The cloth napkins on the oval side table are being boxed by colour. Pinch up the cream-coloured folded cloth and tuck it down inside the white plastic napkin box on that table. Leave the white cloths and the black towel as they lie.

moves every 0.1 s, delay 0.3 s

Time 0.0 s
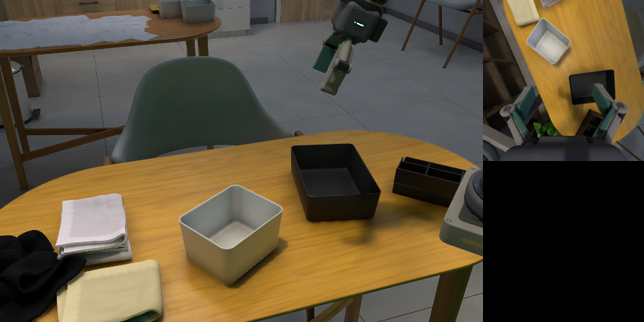C531 R534571428463593499502502600096e580473375

hold
R493504496500500501500
R481510489500499502500
R470517482499497504500
R463521478499497506500
R459524476499496507500
R458525476499496508500
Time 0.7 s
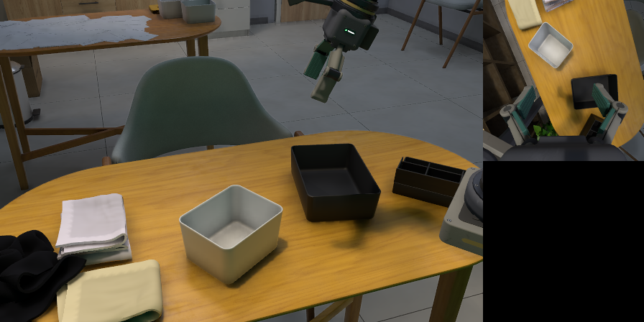C531 R526575424460592498500503600096e578473377

R459526475499496508500
R459526476499495509500
R461525478499495510500
R464524479499496509500
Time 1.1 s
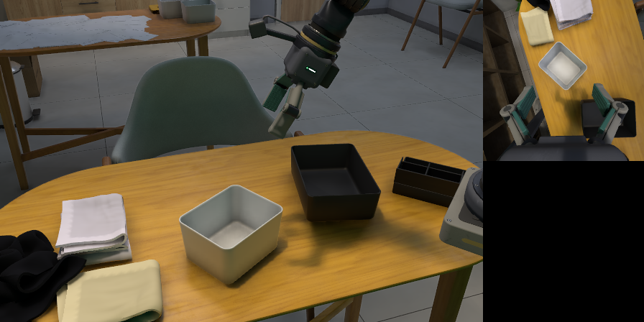C531 R508586413451587494494504600096e569477386

R465524479499496509500e474524527
R463526479499496510500e459525511
R462528479500496510500
R461529479501496509500
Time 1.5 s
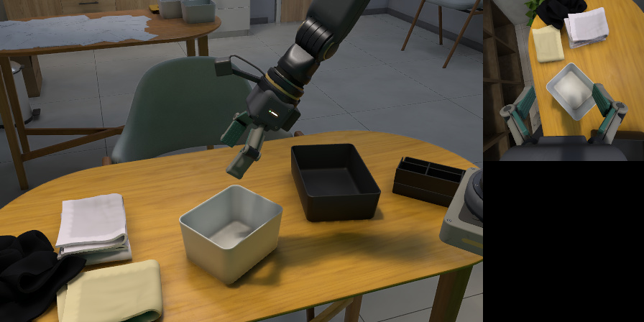C531 R492598403440579488487505599096e561487401

R461530479501496509500
R462531479500497508500
R463532479500497507500
R464531480501498507500
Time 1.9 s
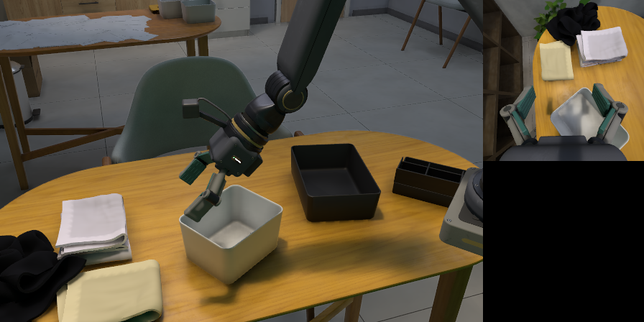C531 R475611394431571484480503598096e540500402

R468527483501499506500
R475522487500499504500
R485513492
R494505497
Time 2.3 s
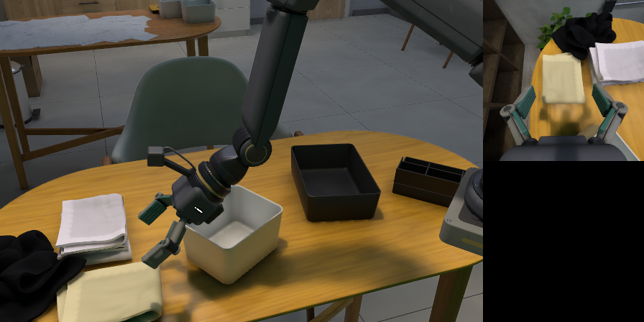C531 R459624385425564482476500597096e524517398

hold
hold
R498502500
R493512499501501499500
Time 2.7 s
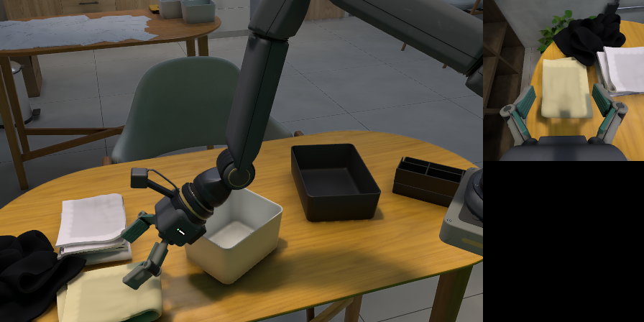C531 R455628383425563481476500597096e521521397

R487524498501502497500
R487530498501502496500
R490530498501502497500e490527497
R493525499e493523500
R496517499e495516499
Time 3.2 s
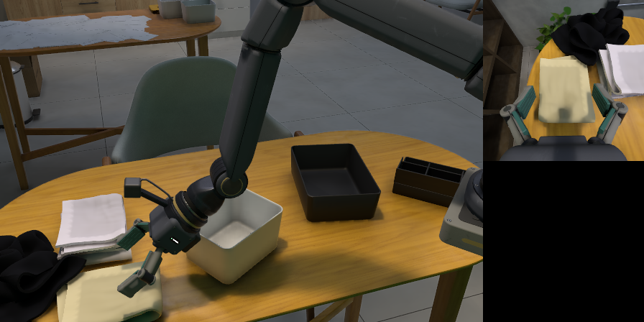C531 R451635382426565483477500597096e517529395

R498508500
hold
R500501500
hold
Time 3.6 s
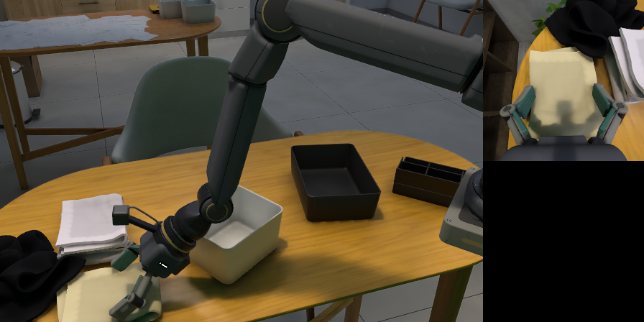C531 R448644382427567484479500598096e515536395

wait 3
R501501500500500500490
R502500500500500500490
R502500500500500499490
R502500501
R502499501
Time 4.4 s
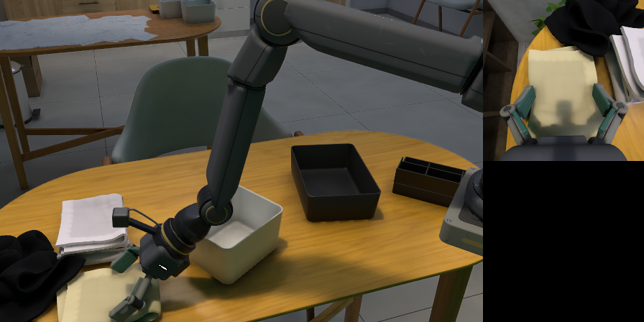C531 R449644382427566484479500598096e515536395

hold
R502499500500500500490
R502500500500500500490
R501501500500500500490
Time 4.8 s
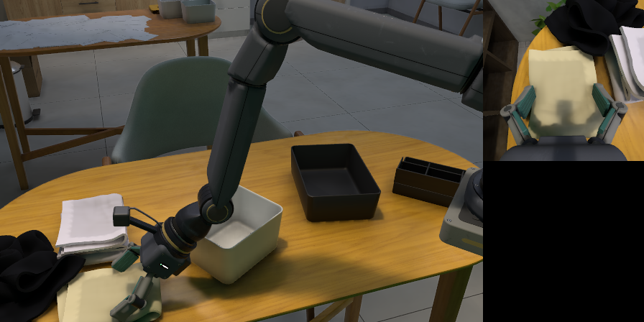C531 R449644382427567484479500598092e515535395

R500501500500500500490
R500501500500500500490
R500502500500500500490
R500502500500500499490
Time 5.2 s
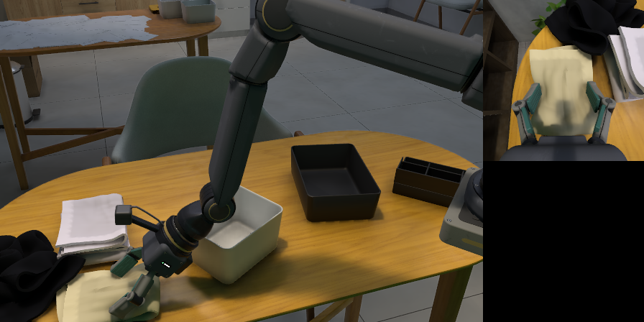C531 R450643382427567485479499598073e515535395

R501501500499500499490
R501494499499500500490
R502484500500500500490
R503471501500500500490
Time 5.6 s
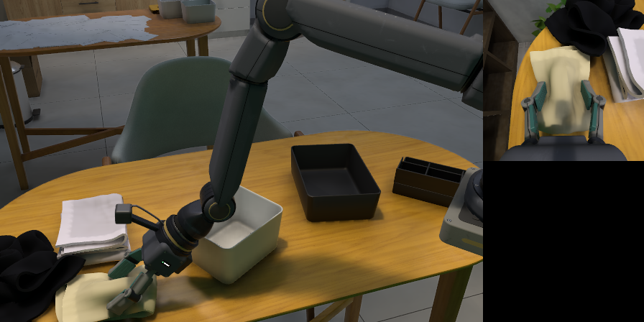C531 R450643382427567485479500598059e516534395

R505460503500499499490
R508453505500497499490
R511451508500495498490
R516452510500491497490
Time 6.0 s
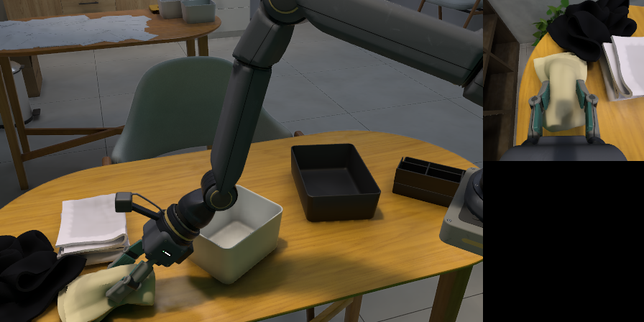C531 R451633382427567484479500598039e519523395

R520457512501488496490e549474540
R519470513501490497490e546490542
R515482511501493498490e536501536
R511487510501494499490e526502524
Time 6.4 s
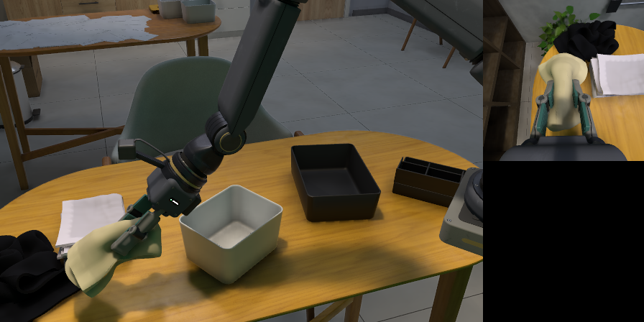C531 R457612386432570477469501595027e536507405

R511488511501494500490e514491503
R513489510501494499490e503481485
R521489513501491497490e501477479
R532489523502487496500
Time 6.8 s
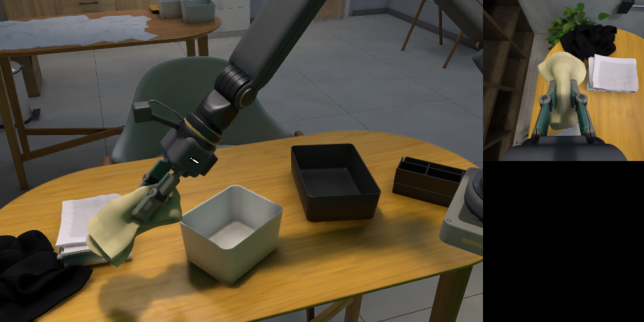C531 R463604391437572472459500591020e548505414

R541494528503484495500
R544501530503483495500
R542508530503484496500
R540512528503486496500
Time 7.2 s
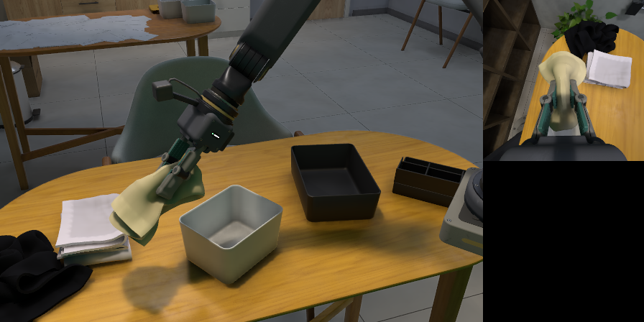C531 R475599399445575465446499584018e551496407

R535514524502489497500
R526513519501492498500
R516509511501495499500
R507504504501497500500
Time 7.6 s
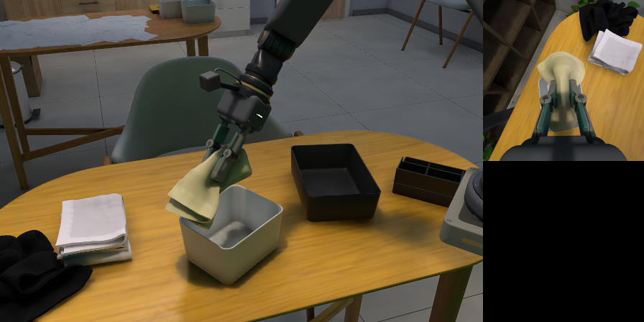C531 R493603411457580458430500571018e555497411

R501501500
R499500499500498500500
hold
R500500500500498500500
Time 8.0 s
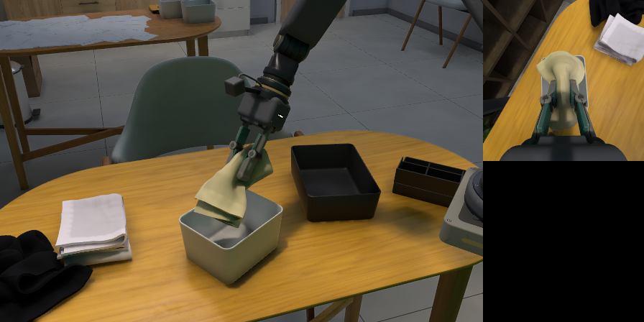C531 R499606416460581457427500568018e556499413

hold
R500500500500498500500
hold
hold
R498512498502498498500
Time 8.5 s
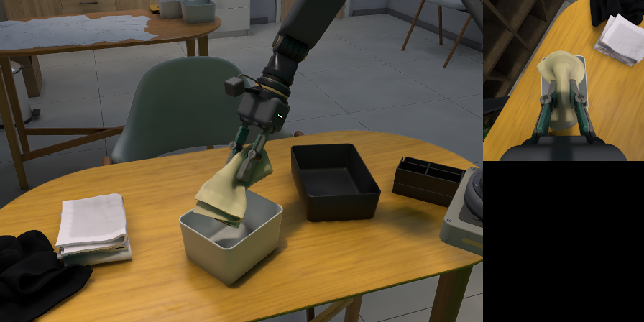C531 R499606415460581457426500567018e556499413

R496526496505498495500
R496535496509499493500
R497539496511499491500
R498540496511499491500
R498539498510499492500
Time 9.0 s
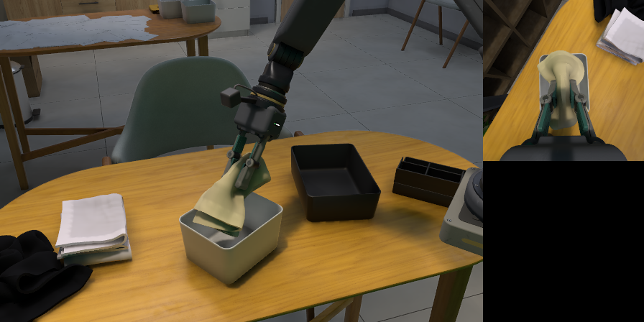C531 R498614414465585460426500567018e549503413

R499535499506499495500
R499530499503499498500
R500523499
R500516500500500500500
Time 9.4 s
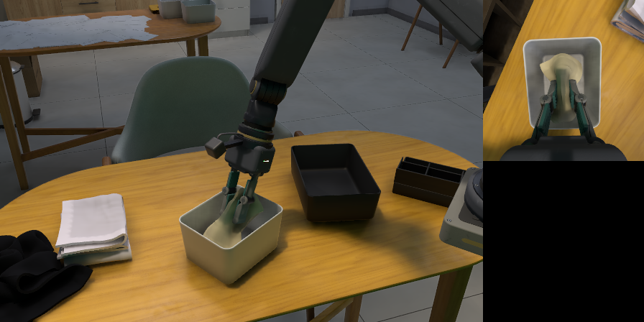C531 R497631413476593473425500567018e538512411

R500509500
hold
hold
R500502499500500500540
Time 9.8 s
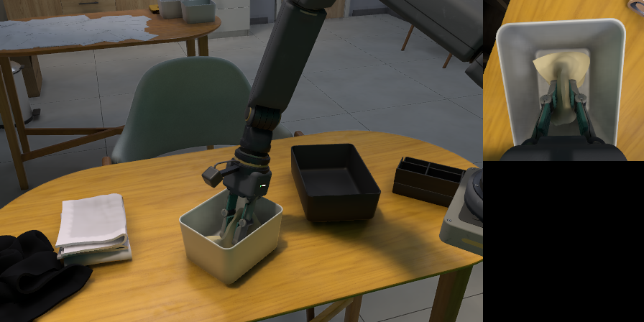C531 R497640413477594475426500567018e536518414

R500502499500500500540
R500502499500499500540
R500502499500499500540
R500502499500499500540
R500502499500500500540
hold
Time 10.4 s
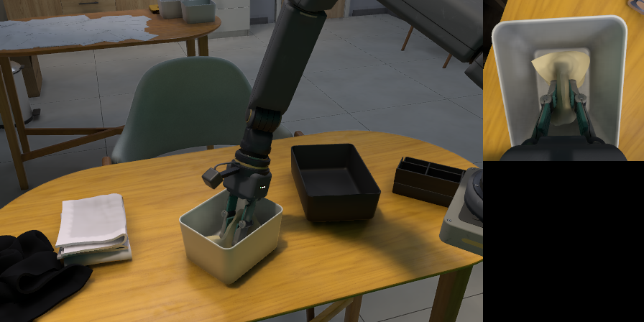C531 R497640413477594475426500567021e536518414

hold
hold
hold
hold
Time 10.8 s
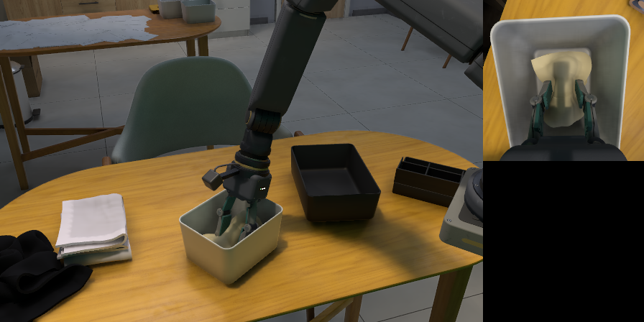C531 R497641413477594475426500567050e536518414

hold
R500498500
R501488501
R502476502
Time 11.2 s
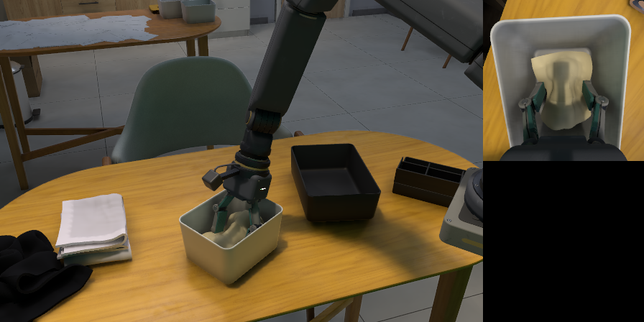C531 R497641413477594475426500567066e536518414

R502463503499500501500
R504455505497500502500
R506454507493500505500
R507456508490500508500
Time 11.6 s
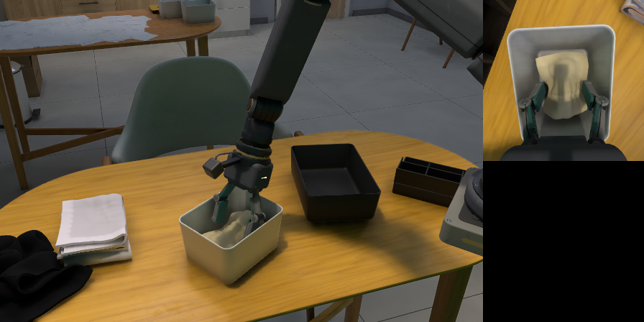C531 R497630413476594474426499567066e539510411

R507463509490500508500
R507473508493499506500
R504485505496499504500
hold
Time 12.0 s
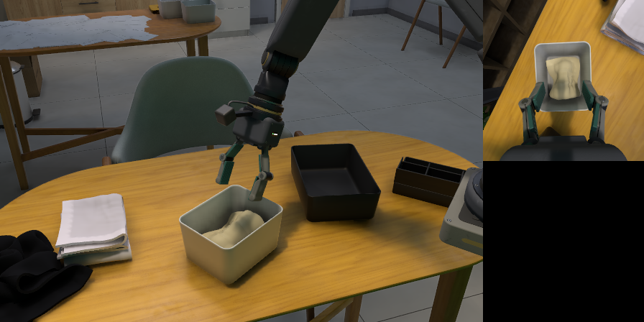C531 R500612417467587464426500567066e551500411

hold
hold
hold
hold
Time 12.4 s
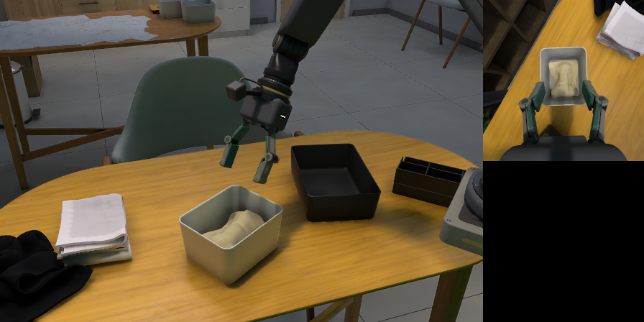C531 R501608418464585461425500567066e554499412

hold
hold
hold
hold
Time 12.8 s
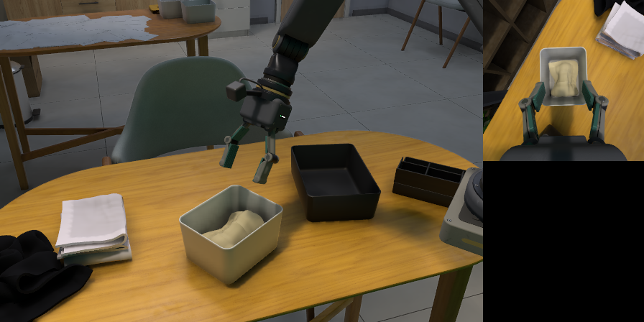C531 R501608418464585460425500567066e554499412

hold
hold
hold
hold
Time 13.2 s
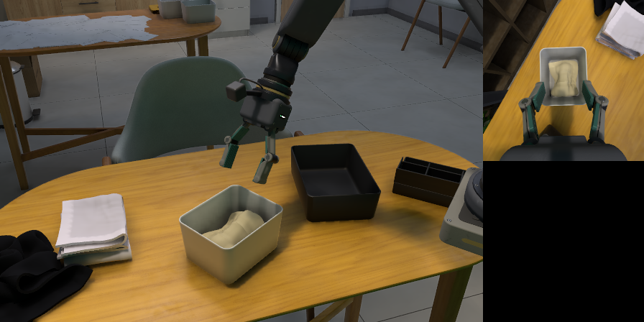C531 R501608418464585461426500567066e554499412

done
